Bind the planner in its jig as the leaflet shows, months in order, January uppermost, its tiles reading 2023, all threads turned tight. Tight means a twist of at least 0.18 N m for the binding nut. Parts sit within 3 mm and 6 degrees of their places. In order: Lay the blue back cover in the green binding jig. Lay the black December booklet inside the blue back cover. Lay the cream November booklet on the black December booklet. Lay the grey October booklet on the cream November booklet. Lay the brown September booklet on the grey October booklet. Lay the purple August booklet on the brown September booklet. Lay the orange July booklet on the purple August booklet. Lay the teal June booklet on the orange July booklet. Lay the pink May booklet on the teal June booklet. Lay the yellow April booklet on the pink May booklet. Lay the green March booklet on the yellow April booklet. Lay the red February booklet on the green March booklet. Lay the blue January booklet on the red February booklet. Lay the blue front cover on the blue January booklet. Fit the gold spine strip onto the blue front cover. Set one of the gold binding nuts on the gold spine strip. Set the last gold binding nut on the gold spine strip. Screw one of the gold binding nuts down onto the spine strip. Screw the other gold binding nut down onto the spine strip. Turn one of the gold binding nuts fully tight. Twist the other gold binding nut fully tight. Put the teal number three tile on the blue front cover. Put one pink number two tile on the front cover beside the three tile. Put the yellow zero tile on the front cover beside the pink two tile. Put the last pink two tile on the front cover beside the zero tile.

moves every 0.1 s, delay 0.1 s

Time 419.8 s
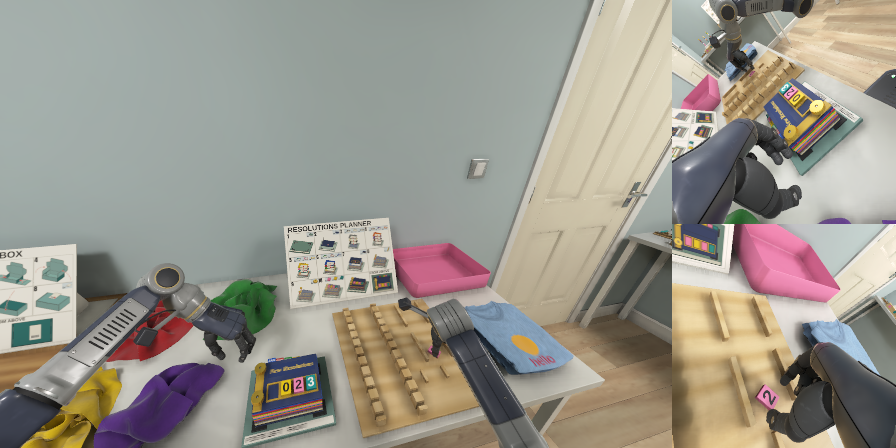C524 R569645360500600499556500583021t515522625i515572625m506543574r491540566l478539559e580633276 L434630342500600500400500496034t515478624i523429626m506429625r490460566l478461559e388593273 E488524

R499492500501463501500
R499493500500463501500
R499494500500463500500
R499495501500463500500
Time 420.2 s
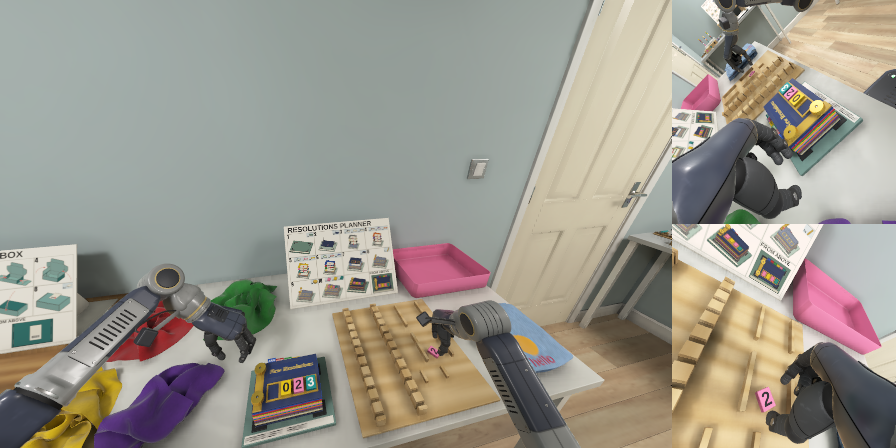C524 R569642361500600500504500600023t515521624i515573625m506543574r491540566l478539559e586631271 L434630342500600500400500496034t515478624i523429626m506429625r490460566l478461559e387593273 E488524

R499496501500463501500e517486503
R499497500501464501500e516484507
R499497500501467500500
R500497500500475500500
